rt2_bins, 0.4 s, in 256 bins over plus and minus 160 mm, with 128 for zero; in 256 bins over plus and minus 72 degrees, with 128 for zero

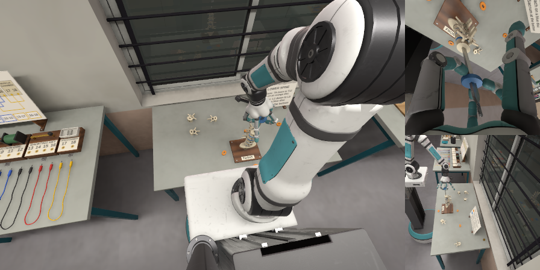R 385 -159 335, -8 -38 -92, -18 -91 38, 38, tips 0 -26 131, 97 -32 142, 16 22 132, -16 23 132, -97 -32 142. Base. Camera 5 176 981, 47 -8 -88, -16 -99 0

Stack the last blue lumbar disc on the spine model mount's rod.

0 128 127 95 110 132 128 217 128 128 128 128 128 128 128 128 128 127 128 128 128 128 128 128 128 128
